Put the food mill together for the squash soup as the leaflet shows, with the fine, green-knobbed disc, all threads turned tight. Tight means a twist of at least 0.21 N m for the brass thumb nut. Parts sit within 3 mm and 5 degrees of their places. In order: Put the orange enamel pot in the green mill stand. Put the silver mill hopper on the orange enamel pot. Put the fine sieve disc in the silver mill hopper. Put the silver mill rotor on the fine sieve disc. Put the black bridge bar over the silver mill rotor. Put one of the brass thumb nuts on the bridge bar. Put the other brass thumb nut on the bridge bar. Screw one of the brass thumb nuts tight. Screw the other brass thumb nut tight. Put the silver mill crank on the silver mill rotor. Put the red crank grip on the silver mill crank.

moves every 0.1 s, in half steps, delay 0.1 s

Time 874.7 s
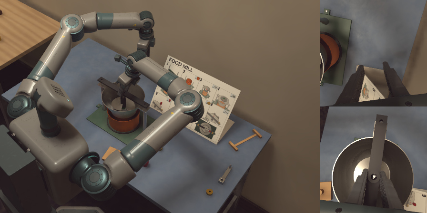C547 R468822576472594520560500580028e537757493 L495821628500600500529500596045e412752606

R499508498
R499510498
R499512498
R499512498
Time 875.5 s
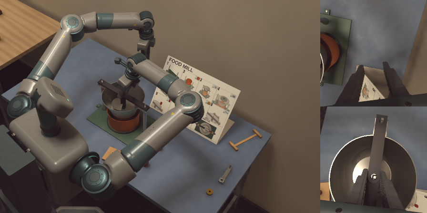C547 R468826576472594520560500580028e537759494 L495821628500600500529500596045e412752606

R500510498
R499506498
Re500502502
hold
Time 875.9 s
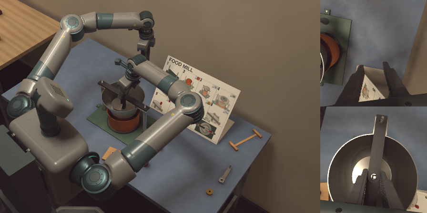C547 R468827576472594521560500580028e538760494 L495821628500600500529500596045e412752606

R500498498
hold
hold
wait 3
R499498496500500500519
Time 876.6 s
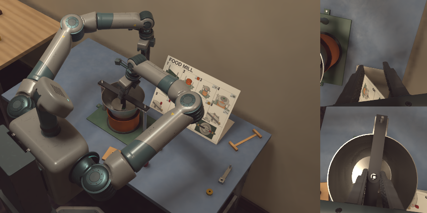C547 R468827576472594520560500580028e538759494 L495821628500600500529500596045e412752606

hold
hold
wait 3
R501490496 L499498498
R506478493
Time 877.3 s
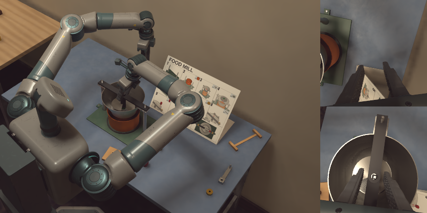C547 R468827576472594520560500580047e538759494 L495821628500600500529500596045e412752606

R511456488 L498498500
R518438484500502500500 L499498496
R524428477 L502502484
R532428471499504498500 L508508467
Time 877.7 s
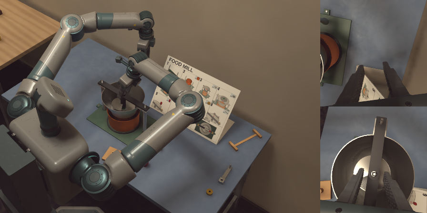C547 R470822575472594520560500580047e538757492 L495821629500600500529500596045e412752606

R549444450495508495500 L522520435
R569462426492514490500e526466434 L533532405
R592480401489520487500e538470412 L543542375
R605492384487522486500e544474397 L549548358
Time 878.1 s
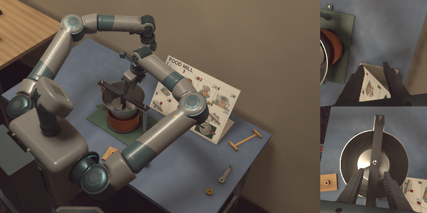C547 R477813568475595520563500578047e541752485 L498824621500600500529500596045e413752606

R611502375485524486500e545484392 L549550349500498500500
R611508373485522486500e544492387 L550552345500498500510
R612514371483522486500e540498388 L548554347
R612516371482520487500e536504385 L548554347498498500500
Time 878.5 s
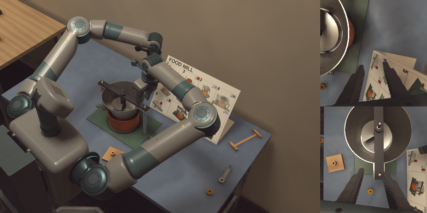C547 R494812550485598516573500569047e549748467 L506832598500600501528499596046e422752601

R609518372484520488500e532510384 L544554346
R609518372484520488500e530518384 L538554345
R609518372486518490500e527524381 L526554344498498500500
R607518372486516490500e523528380 L514554343
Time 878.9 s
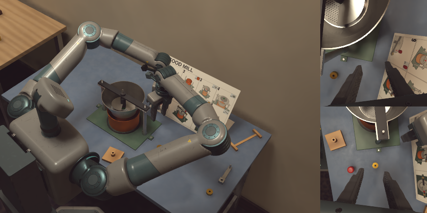C547 R513815530493599509580500560047e555749447 L514842573500600501527500596055e434753594

R607518374487514493500e517532381 L501556344
R602518379489512493500e510534383 L494558348498498500500
R591516390491510494500 L488558365
R578514408493508494500 L486556389
